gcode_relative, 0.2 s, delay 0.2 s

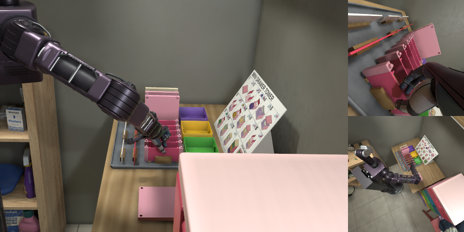R 501 -134 845, 44 -6 -90, 35 93 11, 18, tips 12 24 105, 20 54 105, 5 54 105, -8 34 56, -18 33 50. Base. Camera 16 -1231 1525, 39 82 -42, 91 -41 5

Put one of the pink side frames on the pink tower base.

G91 G1 X0.0 Y0.0 Z0.0 A0.0 B0.0 C0.0 S17.7
